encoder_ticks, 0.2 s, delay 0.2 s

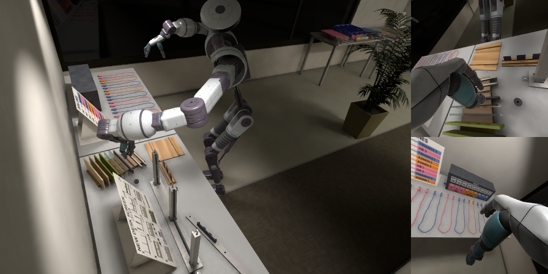R joints 21 86 9 132 -113 71 -136, 562 -407 351, 0 0 -100, 100 0 0, 119, tips 21 -14 152, 30 130 154, 6 130 155. L joints 106 69 -100 76 121 -86 -116, 625 560 145, 4 9 -99, 45 89 10, 13, tips 21 -41 153, 30 -74 155, 6 -74 154. Torso joints 481. Base. Camera 309 1618 1150, -9 -77 -63, -100 5 8
2289,3030,2153,3545,764,2850,500,119,21,-14,152,30,130,154,6,130,155,3251,2833,909,2908,3423,1071,728,13,21,-41,153,30,-74,155,6,-74,154,481,0,0,2048

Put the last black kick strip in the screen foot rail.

2288,3029,2153,3545,764,2850,500,119,21,-13,152,30,130,154,6,130,155,3244,2733,891,2877,3374,1046,610,13,22,-41,153,30,-74,155,6,-74,154,481,0,0,2048
